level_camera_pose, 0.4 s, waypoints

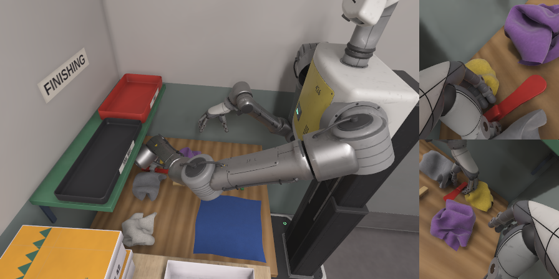R 51 727 888, 0 100 0, -100 0 8, 104, tips 9 -10 133, 25 112 135, 7 113 135, -11 113 131. L -227 868 760, -14 99 6, -8 5 -100, 31, tips 15 -27 134, 25 -74 135, 6 -75 135, -11 -75 131. Base. Camera 885, 3 66 75, 100 -4 0
R513682472500600500400500508104t500500500i500500500m500500500r500500500 L443717440486599506492505400031t500500500i500500500m500500500r500500500 B500500500

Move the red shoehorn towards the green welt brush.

L443717440486599506492505400020t501495500i500507500m500507500r500507500
